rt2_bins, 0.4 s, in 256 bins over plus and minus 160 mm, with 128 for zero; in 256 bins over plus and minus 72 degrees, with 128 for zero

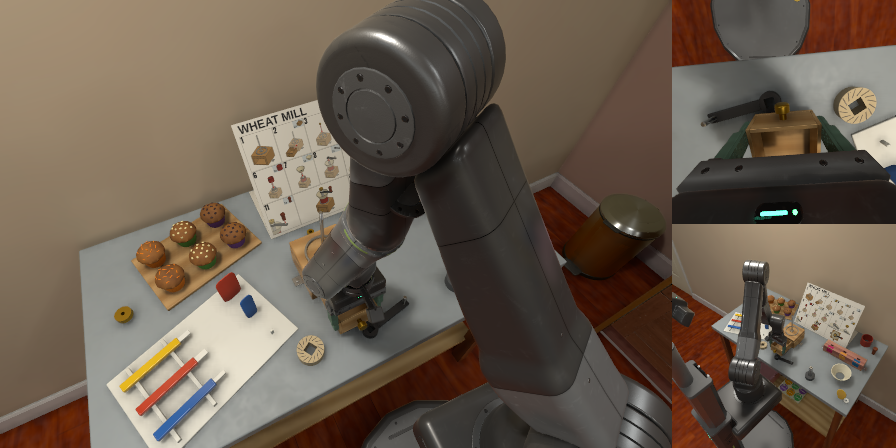R 396 132 50, -9 -1 -100, -8 100 0, 90. Base. Camera 116 281 764, 58 -22 -79, -38 -93 -1

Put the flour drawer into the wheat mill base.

0 131 128 128 128 128 128 69 128 128 128
